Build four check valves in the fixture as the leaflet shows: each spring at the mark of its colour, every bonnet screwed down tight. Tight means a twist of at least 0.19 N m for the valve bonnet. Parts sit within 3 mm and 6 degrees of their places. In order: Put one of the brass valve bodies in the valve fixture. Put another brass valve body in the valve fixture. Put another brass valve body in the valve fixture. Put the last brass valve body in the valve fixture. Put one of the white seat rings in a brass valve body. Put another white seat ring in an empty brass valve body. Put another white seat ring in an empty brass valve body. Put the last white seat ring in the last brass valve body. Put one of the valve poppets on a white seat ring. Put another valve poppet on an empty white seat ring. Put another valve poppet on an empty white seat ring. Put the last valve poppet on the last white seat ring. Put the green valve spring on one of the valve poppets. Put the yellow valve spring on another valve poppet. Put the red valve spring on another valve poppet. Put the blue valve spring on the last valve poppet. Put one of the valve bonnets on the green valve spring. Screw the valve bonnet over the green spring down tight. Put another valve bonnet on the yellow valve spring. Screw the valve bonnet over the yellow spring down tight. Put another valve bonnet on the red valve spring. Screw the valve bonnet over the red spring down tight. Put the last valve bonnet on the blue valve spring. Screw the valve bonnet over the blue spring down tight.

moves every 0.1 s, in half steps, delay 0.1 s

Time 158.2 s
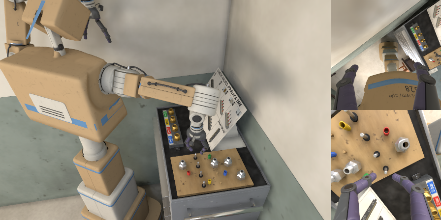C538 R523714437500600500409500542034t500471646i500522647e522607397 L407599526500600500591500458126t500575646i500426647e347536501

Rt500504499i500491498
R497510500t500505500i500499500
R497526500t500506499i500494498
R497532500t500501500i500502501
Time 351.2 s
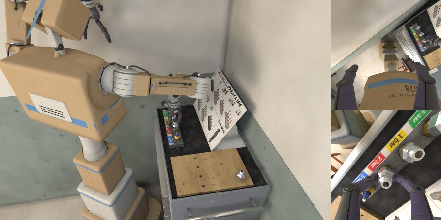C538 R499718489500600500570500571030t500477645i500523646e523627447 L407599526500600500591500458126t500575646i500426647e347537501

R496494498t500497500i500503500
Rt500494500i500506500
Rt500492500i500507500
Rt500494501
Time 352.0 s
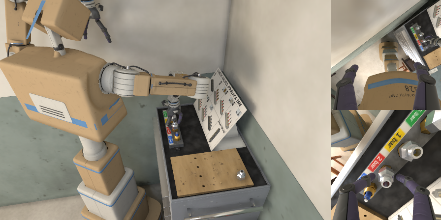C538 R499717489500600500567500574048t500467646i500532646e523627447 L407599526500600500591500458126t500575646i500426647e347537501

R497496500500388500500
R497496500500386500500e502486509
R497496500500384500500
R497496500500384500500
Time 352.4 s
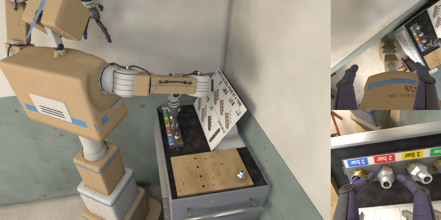C538 R499717489500600500495500600048t500467646i500532646e523625448 L407599526500600500591500458126t500575646i500426647e348537501

R496498498500384500500
R496498498500384500500
R496496498500388500500
R496496498500386500500e502486506
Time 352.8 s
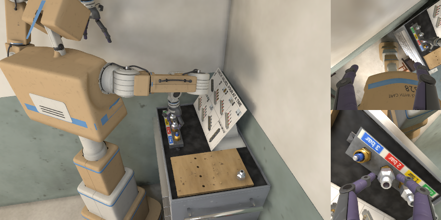C538 R499718489500600500423500563048t500467646i500532646e523624449 L407599526500600500591500458126t500575646i500426647e347537501

R497496500502388499500
R497496500502384499500
R497496500500386500500
R499498498500384500500
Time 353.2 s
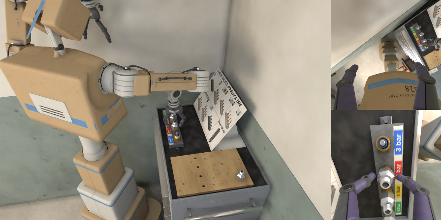C538 R499717489500600500400500498048t500467646i500532646e523621450 L407599526500600500591500458126t500575646i500426647e347537501

R499498498500386500500e500486510
R496496498500386500500
R496496498500384500500
R497496500502384499500
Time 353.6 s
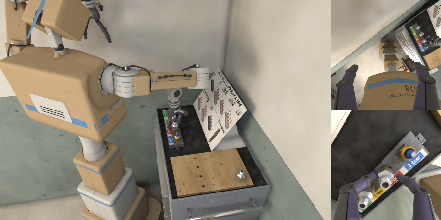C538 R499717489499600500441499419048t500467646i500532646e523619451 L407599526500600500591500458126t500575646i500426647e348537501

R497496500502384499500
R497496500500386500500
R496498498500386500500e498486511
R497498500500384500500
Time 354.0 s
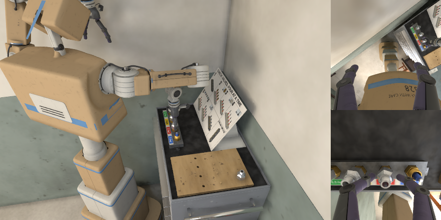C538 R499717489500600500519500402048t500467646i500532646e523617452 L407599526500600500591500458126t500575646i500426647e348537501

R497496500500386500500
R497496500500386500500t500509500i500491500
R498496497500386500500t500512500i500489500
R496496498502400499500t500511500i500489500
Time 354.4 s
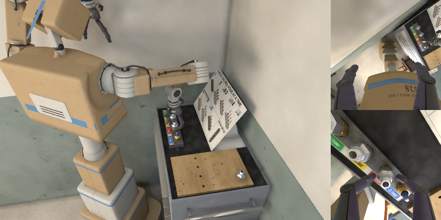C538 R499718489500600499584500446041t500472646i500529646e523615454 L407599527500600500591500458126t500575646i500426647e348537501

R496496498502442499500t500503499i500495499
R498498497500484500500t500513495i500481493
R499498498500504500500t500523489i500466483
R497498500500526500500t500527487i500462480
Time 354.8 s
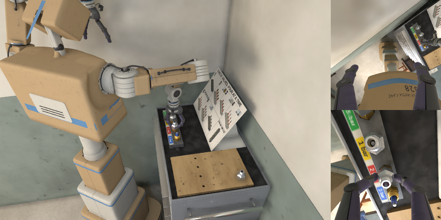C538 R499718489500600500598500479031t500476646i500524646e523614455 L407599526500600500591500458126t500575646i500426647e348537501

R497498500500564500500t500529486i500460479e500502500
R496496498500598500500
R498496497500612500500t500528487
R498498497500614500500
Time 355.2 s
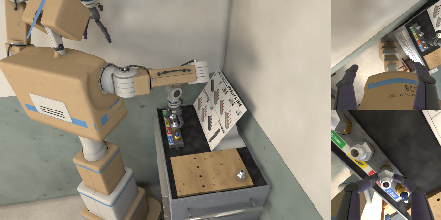C538 R499718489500600500575500434029t500477645i500523645e523615454 L407599527500600500591500458126t500575646i500426647e348537501

R498498497500614500500
R498496497500614500500
R498496497500618500500e499508498
R498498497499616498500
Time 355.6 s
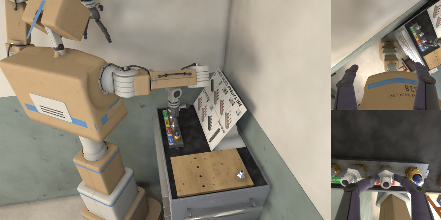C538 R499718489500600501504501400029t500477645i500523645e524618452 L407599527500600500591500458126t500575646i500426647e347537501

R498498497499616498500
R498496497500614500500
R498498497500614500500
R498498497498616501500
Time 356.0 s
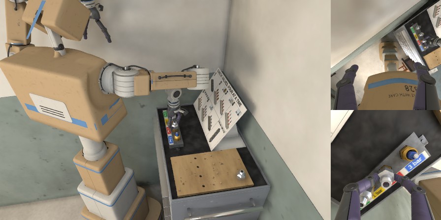C538 R499718489500600501430500429029t500477645i500523645e523620451 L407599527500600500591500458126t500575646i500426647e347537501

R496498495498616501500e498504501
R495498496500614500500
R495496496500614500500
R495496496500616500500
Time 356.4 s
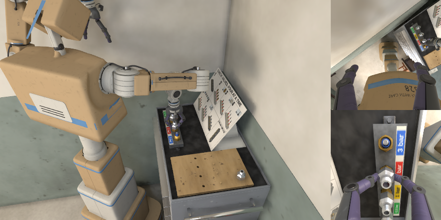C538 R499718489500600500400500504029t500477645i500523645e523621450 L407599527500600500591500458126t500575646i500426647e347537501

R496498498500614500500
R496498498500606500500
R496496498500592500500
R496496498500576500500
